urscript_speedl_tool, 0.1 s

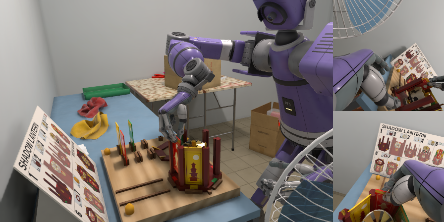R 11 305 649, 7 92 -39, -95 -5 -30, 0, tips 15 40 124, 24 53 126, 6 53 125, -10 43 55. L 252 373 546, -83 7 55, 55 -11 83, 70, tips 15 -4 124, 21 -89 126, 4 -89 125, -12 -90 122. Base. Camera 486, -2 32 95, 100 5 0

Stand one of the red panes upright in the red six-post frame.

speedl(in_tool([-0.019, 0.000, 0.045, 0.00, 0.00, 0.00]), a=5) # right
rq_move(255) # right
set_thumb([-0.003, -0.020, 0.010]) # right
set_index([0.005, 0.013, 0.007]) # right
set_middle([0.000, 0.014, 0.008]) # right
set_ring([0.000, 0.000, 0.000]) # right
speedl(in_tool([0.000, 0.000, 0.000, 0.00, 0.00, 0.00]), a=5) # left
rq_move(70) # left
set_thumb([0.000, 0.000, 0.000]) # left
set_index([0.000, 0.000, 0.000]) # left
set_middle([0.000, 0.000, 0.000]) # left
set_ring([0.000, 0.000, 0.000]) # left
set_base([0.000, 0.000, 0.00])
